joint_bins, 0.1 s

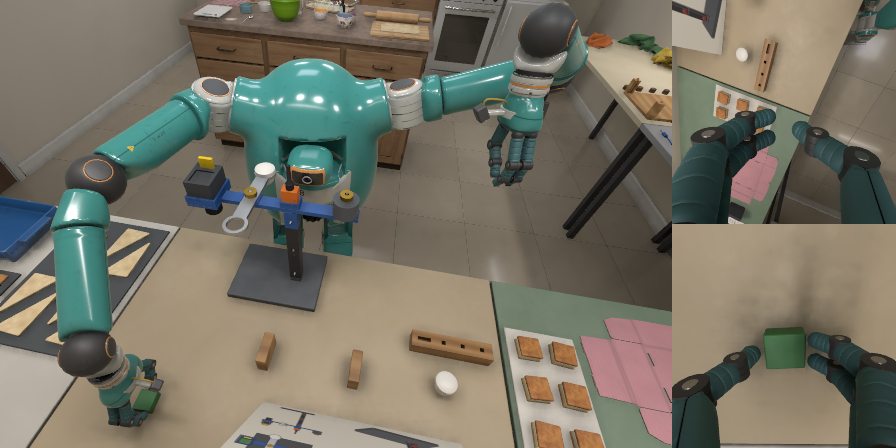R joints 89 53 -110 55 118 -61 23, 574 -366 29, 1 0 -100, 98 -18 1, 45, tips 0 -31 146, 12 30 146, -12 31 147. L joints 102 101 -54 116 116 -106 46, 336 348 423, 20 1 -98, -98 0 -20, 15, tips 0 16 145, 12 -16 147, -12 -16 147. Torso joints 486. Base. Camera 812 -10 805, -68 8 -73, 7 100 4

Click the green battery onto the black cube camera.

128 128 128 128 128 128 128 74 128 129 128 128 126 128 128 127 128 128 128 128 128 128 128 128 30 128 128 128 128 128 128 128 128 128 128 128 128 128
